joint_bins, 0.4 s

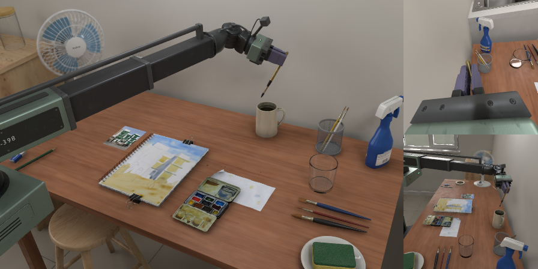R joints 18 226 226 -67 -64 -100, 893 -425 290, 16 -92 -36, -99 -17 0, 7. Torso joints 635. Camera -287 -833 839, 71 44 -56, 49 -87 -6

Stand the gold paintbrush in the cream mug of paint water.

128 128 128 130 128 127 13 100
